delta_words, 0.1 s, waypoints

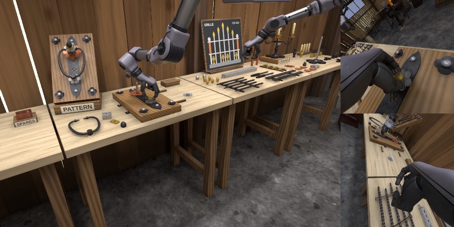R 478 290 1349, 0 100 0, -99 0 12, 7, tips 15 31 109, 22 61 110, 5 44 74, -11 40 66, -27 37 60. L -121 433 1124, 4 100 -1, -100 4 -1, 26, tips 15 -25 125, 22 -67 125, 5 -66 125, -12 -43 55, -28 -40 51. Base. Camera 1323, -1 43 90, 100 3 0

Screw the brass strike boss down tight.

R down 1 near 1 close 1t500501500i500500500m500500499r500500499l500500498 L left 1 up 2 near 1 ccw 44 tipleft 1 open 7t501504500i500494500m500494500r500501503l500501502 B501500500
